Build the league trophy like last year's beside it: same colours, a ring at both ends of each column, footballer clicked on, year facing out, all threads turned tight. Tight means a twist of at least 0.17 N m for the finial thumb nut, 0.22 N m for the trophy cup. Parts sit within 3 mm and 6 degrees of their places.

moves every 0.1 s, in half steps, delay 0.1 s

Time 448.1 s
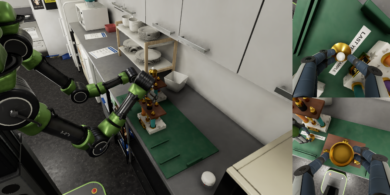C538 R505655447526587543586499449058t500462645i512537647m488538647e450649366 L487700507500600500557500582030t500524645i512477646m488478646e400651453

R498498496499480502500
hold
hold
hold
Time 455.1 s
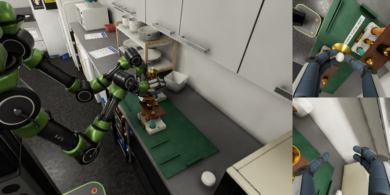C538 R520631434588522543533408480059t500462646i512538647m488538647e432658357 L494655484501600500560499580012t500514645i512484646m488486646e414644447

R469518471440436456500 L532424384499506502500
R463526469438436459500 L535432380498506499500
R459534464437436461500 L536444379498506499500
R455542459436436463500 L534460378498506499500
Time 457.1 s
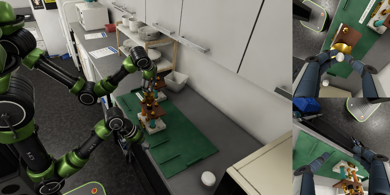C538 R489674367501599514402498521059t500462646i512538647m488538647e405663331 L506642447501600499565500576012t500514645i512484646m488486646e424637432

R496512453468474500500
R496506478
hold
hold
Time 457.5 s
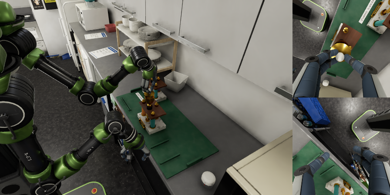C538 R489676361500600500400500510059t500462646i512538647m488538647e404663330 L506642447501600499565500576012t500514645i512484646m488486646e424637432

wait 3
R496498502 L494498501
hold
hold
R496500502
hold
hold
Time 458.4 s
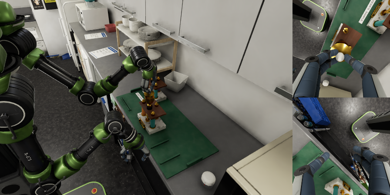C538 R489676361500600500400500510059t500462646i512538647m488538647e403663330 L506642447501600499565500576012t500514645i512484646m488486646e424637433

R497498500
L497502500
L499512502498500503500
L502526504495500507500
L502530504
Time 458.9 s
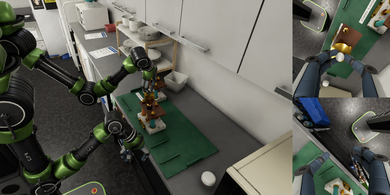C538 R489676361500600500400500510059t500462646i512538647m488538647e404663330 L506644447499600498565502576012t500514645i512484646m488486646e424637433

L500528503
hold
hold
L496500499
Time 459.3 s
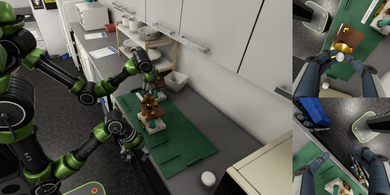C538 R489676361500600500400500510059t500462646i512538647m488538647e404663330 L506647447498600497565504576012t500514645i512484646m488486646e424638433

hold
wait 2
Lt500496499i500505499m500504499
Lt500499500i500501500m500501500
Lt500501500i500499500m500498500
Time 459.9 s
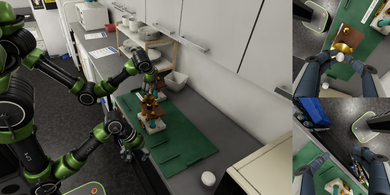C538 R489676361500600500400500510059t500462646i512538647m488538647e404663330 L506647447498600497565503576012t500515645i512484647m488486646e423638433

Lt500503500i500497500m500497500
Lt500504500i500496500m500496500
Lt500509500i500492500m500492500
Lt500511500i500491500m500490500
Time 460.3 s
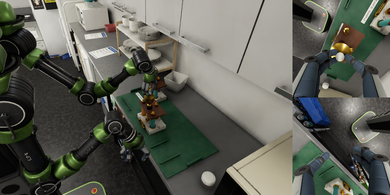C538 R489676361500600500400500510059t500462646i512538647m488538647e404663330 L506647447498600497565503576022t500519645i512480647m488481647e423638433

Li500493500
hold
Li500499500
hold
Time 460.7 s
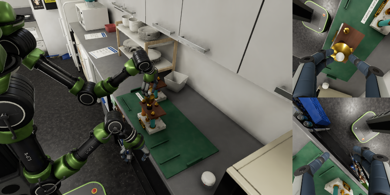C538 R489676361500600500400500510059t500462646i512538647m488538647e404663330 L506647447498600497565503576038t500528645i512473647m488473647e423638433

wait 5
L493496503
L489488505
L469490513500498500500
L442498523500496500500
L413514534503494500500
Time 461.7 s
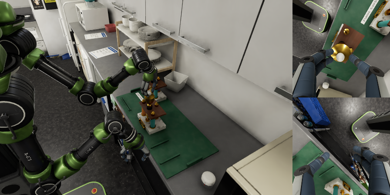C538 R489676361500600500400500510059t500462646i512538647m488538647e404663330 L503646449498600497564503576038t500528645i512473647m488473647e422640434

L391526544503492500500
L379534547501492498500
L375538550500490500500
L375540550500490500500
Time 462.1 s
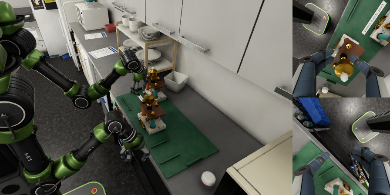C538 R488676361500600500400500510059t500462646i512538647m488538647e404663330 L487650455499600498561502579038t500528645i512473647m488473647e407650436

L375542550502490501500
L376544548502492501500
L376544548502492501500
L378544549502490501500
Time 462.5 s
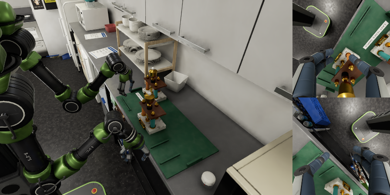C538 R489676361500600500400500510059t500462646i512538647m488538647e404663330 L467658464500600499557501582038t500528645i512473647m488473647e390658438

L378546549502490501500
L378548549502490501500
L378548546502490501500
L380550546501492498500
